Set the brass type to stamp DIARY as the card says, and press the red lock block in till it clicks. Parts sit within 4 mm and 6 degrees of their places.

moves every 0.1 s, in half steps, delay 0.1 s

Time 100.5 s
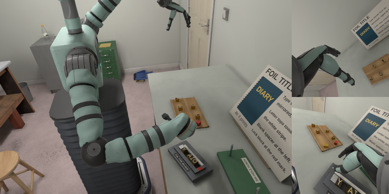C534 R527652397477593530582502557017t512519604i512561605m506536561e450612344 L532561475500600500402500478081t513510603i518411604m503410605e468515534

R500488553462480469500
R500492553463480466500
R501496555464482465500
R499500556466482464500
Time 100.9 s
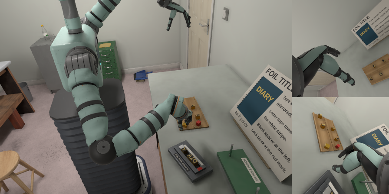C534 R529651408498600498573502568017t512519604i512561605m505536562e456613346 L532561475500600500402500478081t513510603i518411604m503410605e468515534

R500504553468480463500
R499506551469480462500
R499510551470480459500
R499512551472480458500
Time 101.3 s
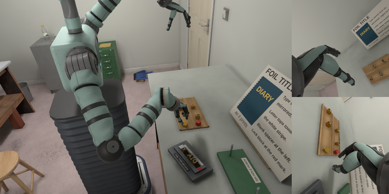C534 R530653418528593476562501578017t512519604i512561605m505536562e458621354 L532561475500600500402500478081t513510603i518411604m503410605e468515534

R498518549473480460500
R498532542477482463500
R499544535482486469500
R497548520489492481500
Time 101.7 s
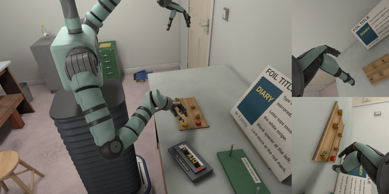C534 R531658428557575466551500586017t512519604i512561605m505536562e456629362 L531561475500600500402500478081t513510603i518411604m503410605e468515534

R497540506
R498520501
hold
R497500499
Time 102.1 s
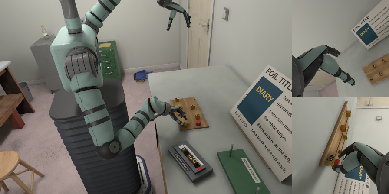C534 R532665430562571465549500587017t512519604i512561605m505536562e453632365 L532561475500600500402500478081t513510603i518411604m503410605e468515534

hold
R498500501
R498506501
R497514499502498499500t500502500i500498500
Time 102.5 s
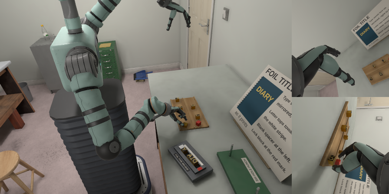C534 R532666430561571465549501587017t512519604i512561605m505536562e452632365 L532561475500600500402500478081t513510603i518411604m503410605e468515534

R497518499t501503500i501497500
R498518501t501507499i501493499m500500498
R498510501t500504500i500496500m500500501
Rt500503500i499497500
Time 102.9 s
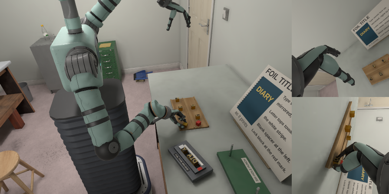C534 R532671429562571466548500588011t513523604i513557605m505536561e451632365 L532561475500600500402500478081t513510603i518411604m503410605e468515534

Rt500502501i500502501
Rt500503500i500502500
Rt500499500i500499500
Rt500504499i500493499m500501499
R498492501t501508498i501489498m500500497
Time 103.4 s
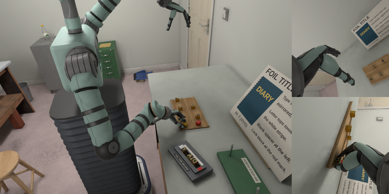C534 R532671429562571466548500588010t513524604i513557605m505536563e451632365 L532561475500600500402500478081t513510603i518411604m503410605e469515534

R498478501t501509497i502489497
R498458501500498500500t500509497i501490497m500500497
R497434495502492503500m500500497
R497424486504482511500t500509498i500492498
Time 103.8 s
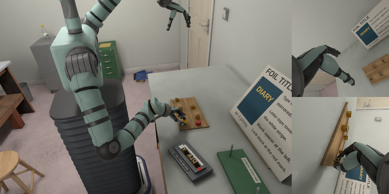C534 R532664429562571467547500588007t513525604i513554605m505536559e452631364 L532561475500600500402500478081t513510603i518411604m503410605e468515534

R496442477506466519500i501492498m500500497
R497466470508456526500t501509498
R497478467507454528500m500500497
R497482465506452531500
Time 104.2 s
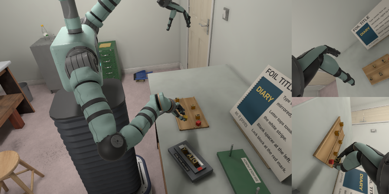C534 R531655424556582487522501598007t513525604i513554605m505536556e462612348 L532561475500600500402500478081t513510603i518411604m503410605e468515534

R500484463502454531500e559366474
R504484463501458530500m500501498
R504486466498456529500
R501486469496454530500
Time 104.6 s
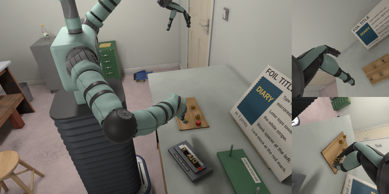C534 R531653417538592503488501599008t513525604i513554605m505537553e473586342 L532561475500600500402500478081t513510603i518411604m503410605e468515534

R499488470493454529500
R499488470491452528500
R499490470488452527500
R500494472484452525500
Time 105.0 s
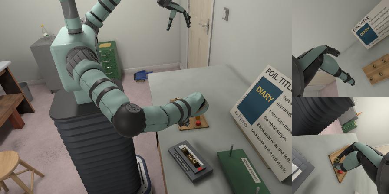C534 R530651410515598508453500588008t513525604i513554605m505537553e480585346 L532561475500600500402500478081t513510603i518411604m503410605e468515534

R499496473481452524500
R499496473479454523500
R499496473475454521500
R497498474473452517500
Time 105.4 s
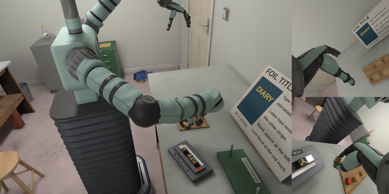C534 R529651403496600497425499566008t513525604i513554605m505537553e490585355 L532561475500600500402500478081t513510603i518411604m503410605e468515534

R494500473472452516500
R494502473473452513500
R494502473471452509500
R494502473470452508500
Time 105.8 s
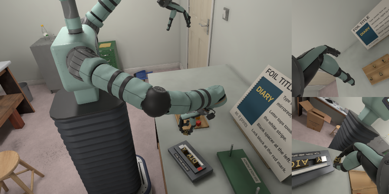C534 R529652396491596475406500535008t513525604i513554605m505537553e498584364 L532561475500600500402500478081t513510603i518411604m503410605e468515534

R494504473469454506500
R492506474468454504500
R492506474468452500500
R492506474469452497500e513492518
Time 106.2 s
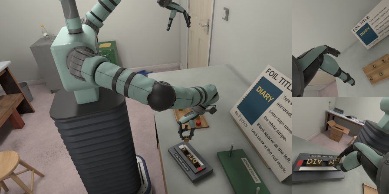C534 R528653389500588452400500500008t513525604i513554605m505537553e502584370 L532561475500600500402500478081t513510603i518411604m503410605e468515534

R491504473469452494500e509490511
R489502472472454495500e504498507
R492508477474462503500e509500520
R494516485476470514500e518504540
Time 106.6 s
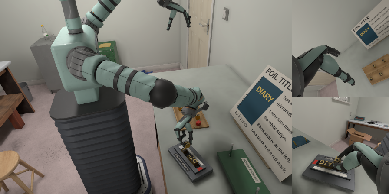C534 R527655383522575438406498465008t513525604i513554605m505537553e504583372 L532560475500600500402500478081t513510603i518411604m503410605e468515534

R499516494480482518500e519508547
R500512500486494517500
R499506503492500511500
hold
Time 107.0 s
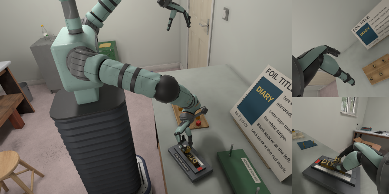C534 R527658381520569431412482456008t513525604i513554605m505537553e507584381 L532561475500600500402500478081t513510603i518411604m503410605e468515534

hold
R496496500
hold
hold
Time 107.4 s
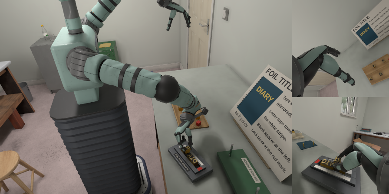C534 R527659381519569431412481456008t513525604i513554605m505537553e507585382 L531560475500600500402500478081t513510603i518411604m503410605e468515534

R497498504501500502500
R499502503500502504500
R498504501500502504500e502502512
R496506500e504502511
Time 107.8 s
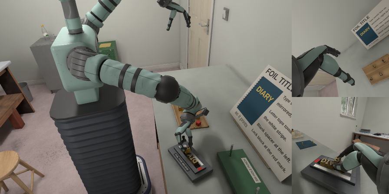C534 R527660381517570431412479457008t513525604i513554605m505537553e507585382 L532561475500600500402500478081t513510603i518411604m503410605e468515534

R498506501e500504509
R498506501
R497506502
R497508502
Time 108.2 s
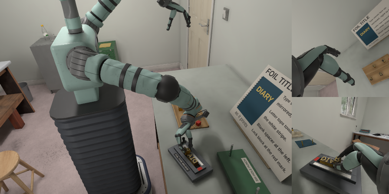C534 R527662381517570431412479457008t513525604i513554605m505537553e508586384 L532560475500600500402500478081t513510603i518411604m503410605e468515534

R502504503502500499500t500508498
R503500505503500496500
R497500504506500485500
R492502502511500475500
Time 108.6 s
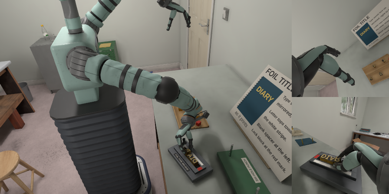C534 R528663381518571432412482457008t512526604i513555605m505537553e507588384 L532561475500600500402500478081t513510603i518411604m503410605e468515534

R491502500513500479500
R492500502508500486500
R495498503502500492500
R497496502501500497500
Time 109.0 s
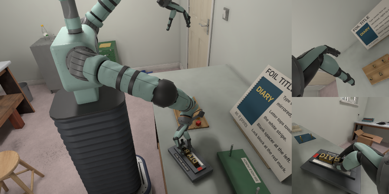C534 R527664381529572437410498456008t513526604i513555605m505537553e505586378 L531561475500600500402500478081t513510603i518411604m503410605e468515534

R497496502
hold
Rt499506498i501493498
Rt500502499i501497499
R497498502t500499500i500501500
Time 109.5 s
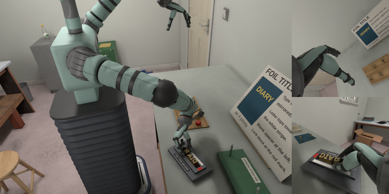C534 R527664381529572437410498456008t513525604i513555605m505537553e505586377 L532561475500600500402500478081t513510603i518411604m503410605e468515534

Rt500499500i500502500
Rt500498500i500502500
Rt499497500i500502500
Rt499496500i500504500
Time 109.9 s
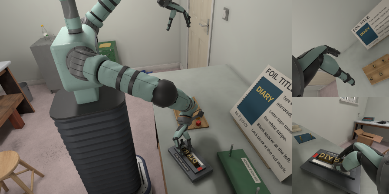C534 R527665382529572437410498456011t514524604i513557605m505537553e505586377 L532561475500600500402500478081t513510603i518411604m503410605e468515534

Rt499495500i500503500
hold
Rt499496500
hold
hold
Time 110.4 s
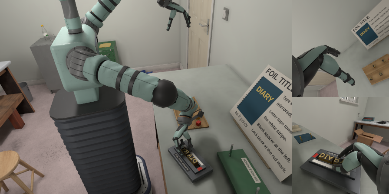C534 R527665381529572437410498456017t514520604i513560605m505537553e505586377 L532561475500600500402500478081t513510603i518411604m503410605e468515534

R498496501
Rt499498501
R498494501
R497480504t499499501
R499464507501500502500t499500500m500500502
R510450526507498505500t500501500m500500505
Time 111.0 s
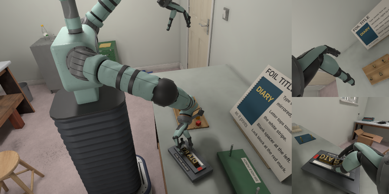C534 R527662382529572437410498456019t513517605i513560605m505537553e505585377 L532561475500600500402500478081t513510603i518411604m503410605e468515534

R523444553516494507500m500498506
R535452574522492511500m500499506
R541468589526490513500m500500505
R544482595527488515500m500501503
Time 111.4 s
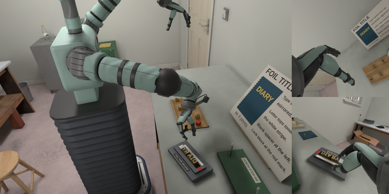C534 R533652395527582449413498451017t513518605i513560605m505536560e508578380 L531561475500600500402500478081t513510603i518411604m503410605e468515534

R545490592527488515500
R545500592527488515500m500500501
R543510593527488515500
R538524584524490514500
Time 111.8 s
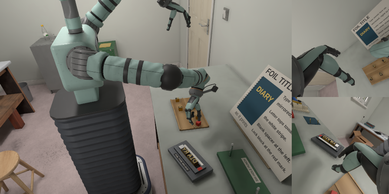C534 R544652416519593469417498444018t513518605i513560605m505536562e511580393 L532561475500600500402500478081t513510603i518411604m503410605e468515534

R533536571520492512500
R519542547515494506500
R506540522507496501500
R499524507
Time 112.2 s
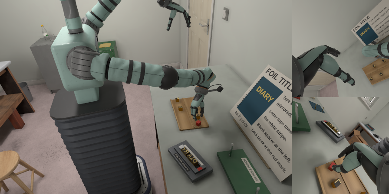C534 R550661430512598483420499440017t513518605i513560605m505536562e510590411 L532561475500600500402500478081t513510603i518411604m503410605e468515534

R498508501
hold
hold
R496496500500500500500
hold
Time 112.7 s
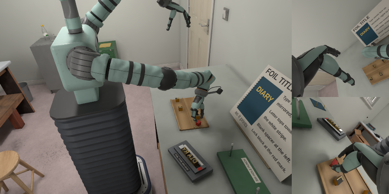C534 R550663430513598483421500439017t513518605i513560605m505536562e509593414 L532561475500600500402500478081t513510603i518411604m503410605e468515534

R497500499
R496510497
R496516497t500502500i500499500
R496516497t500507499i500494499m500500499
R495512498t500505500i500496500m500500501
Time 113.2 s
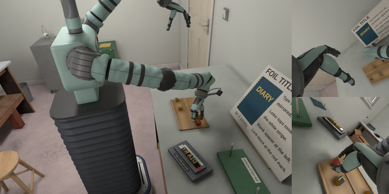C534 R550666430512598483421500439017t513519605i513560605m505536562e508595415 L532561475500600500402500478081t513510603i518411604m503410605e468515534

R496506500t500505500i500496500
Rt500503500i500497500m500500501
Rt500503500i500496500
Rt500501500i500499500
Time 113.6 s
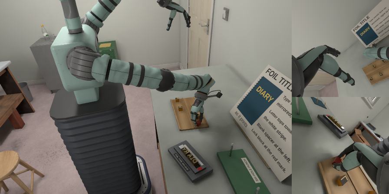C534 R550668430512598483421500439009t513524605i513555605m505536563e507596417 L532561475500600500402500478081t513510603i518411604m503410605e468515534

Rt500506499i500495499m500500498
Rt500510497i501491497m500500497
Rt501511497i502490497
Rt501511497i502489497m500500497
R495496498m500500497
hold
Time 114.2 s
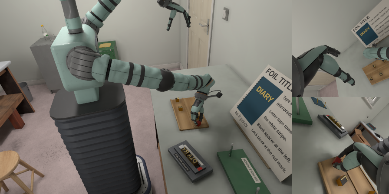C534 R550668430513598483421500439007t513526604i514554605m505536559e507596417 L532561475500600500402500478081t513510603i518411604m503410605e468515534

R496496500m500500497
hold
hold
R496478500m500500498
R495458496
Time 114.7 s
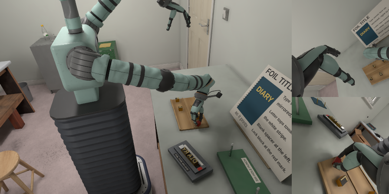C534 R550668430513598483421500439007t513526605i514554605m505536556e507596416 L532561475500600500402500478081t513510603i518411604m503410605e468515534

R492440477500502500500
R486430455500504500500t501510497i500491497m500501499
R482442427501506502500m500501499
R478462407501510502500i501491498m500501499
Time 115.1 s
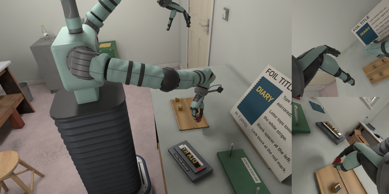C534 R549657425513598483420501440007t513526605i513554605m505537554e511588403 L532561475500600500402500478081t513510603i518411604m503410605e468515534

R476476396501510502500
R475484395499510503500
R475490395499510503500
R475498395498510501500
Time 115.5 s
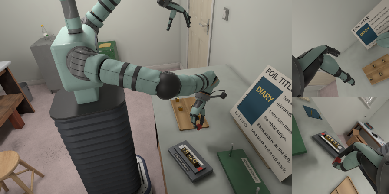C534 R544651403512598483416501446007t513526604i513555605m505538553e508582381 L532561475500600500402500478081t513510603i518411604m503410605e468515534

R474504397498510501500t501508498
R474506397500508500500
R474508397498508501500
R477508403497508504500
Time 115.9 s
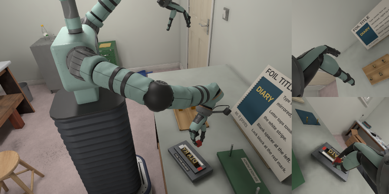C534 R539652379510598482412501452008t513526604i513555605m505538553e499580364 L532561475500600500402500478081t513510603i518411604m503410605e468515534

R486512434493506513500
R492516470488504523500
R499514494488500523500
R502508503490498515500
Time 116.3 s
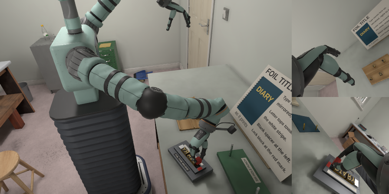C534 R535656364499597478411489456008t513526604i513555605m505538553e497583361 L531560475500600500402500478081t513510603i518411604m503410605e468515534

R500502504495500507500
R497498502
hold
hold
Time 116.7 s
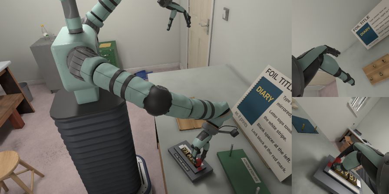C534 R535658364492596474412481457008t513526604i513555605m505538553e499585366 L532561475500600500402500478081t513510603i518411604m503410605e468515534

hold
hold
R500496504
hold
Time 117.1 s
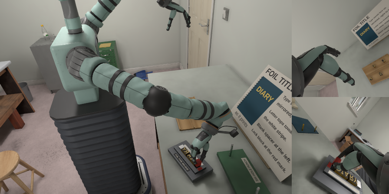C534 R535658364492596474412481457008t513526604i513555605m505538553e499585366 L532561475500600500402500478081t513510603i518411604m503410605e468515534

hold
hold
R498496501498500501500
R499500503495498503500
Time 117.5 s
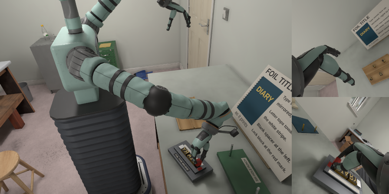C534 R535658364492596473412481457008t513526604i513555605m505538553e500585366 L532561475500600500402500478081t513510603i518411604m503410605e468515534

R498504505495498503500
R497506504
R497506502
R495506503
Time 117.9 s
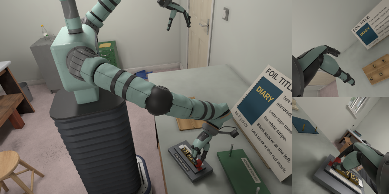C534 R536659364490595471413478457008t513526604i513555605m505538553e501587368 L532561475500600500402500478081t513510603i518411604m503410605e468515534

R496504505
R493500508
R492498511
R494496510
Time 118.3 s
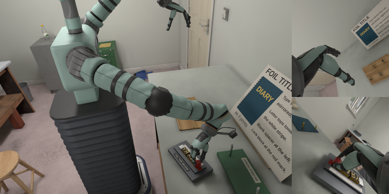C534 R535661365491595471413478456008t513526604i513555605m505538553e500588369 L532561475500600500402500478081t513510603i518411604m503410605e468515534

hold
R498494501
R499492498
R499492498
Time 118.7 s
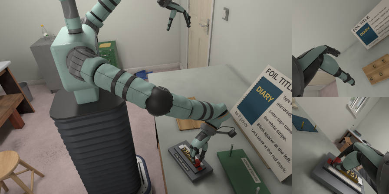C534 R535661366491595471413478456008t513526604i513555605m505538553e501588369 L532561475500600500402500478081t513510603i518411604m503410605e468515534

hold
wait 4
R496496500
hold
hold
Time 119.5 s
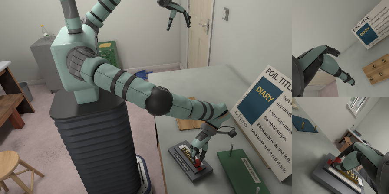C534 R535660366491595471413478456008t513526604i513555605m505538553e500587369 L532561475500600500402500478081t513510603i518411604m503410605e468515534

hold
R497498502
R496500505502498499500
R497502504
R497502502
R499502503502500499500
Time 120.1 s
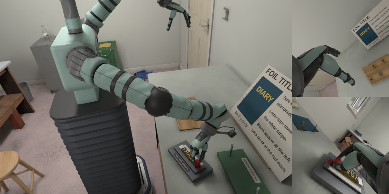C534 R535661366491595472413479456008t513526604i513555605m505538553e500588369 L532561475500600500402500478081t513510603i518411604m503410605e468515534

R502500503503500496500
R498500501507500487500
R493502499511500478500
R490504499511500478500
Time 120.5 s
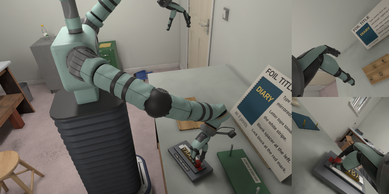C534 R535662366495596474412484455008t513526604i513555606m505538553e499588367 L532561475500600500402500478081t513510603i518411604m503410605e468515534

R490504499507500484500
R493502499505500493500
R497500502503500496500
hold
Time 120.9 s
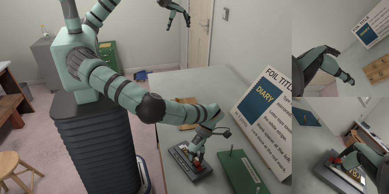C534 R534664366507598480411497454008t514526605i513554605m505538553e494587360 L531561475500600500402500478081t513510603i518411604m503410605e468515534

hold
Rt499508498
Rt499504499i500496499
Rt500500499i500501500
Rt500499500
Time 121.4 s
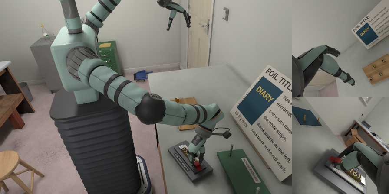C534 R534664366508598480411498454008t513525605i513555606m505538553e494587360 L532561475500600500402500478081t513510603i518411604m503410605e468515534

Rt500499500i500502500
Rt500498500i500502500
Rt500497500i500503500
Rt500495500i500504500m500499504
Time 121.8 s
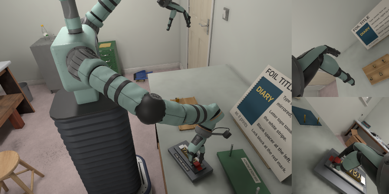C534 R534664366508598480411498454011t514523605i513557606m505538553e494587360 L532561475500600500402500478081t513510603i518411604m503410605e468515534

Ri500502500m500500505
Rt499497500m500500505
Rm500500505
Rm500500502
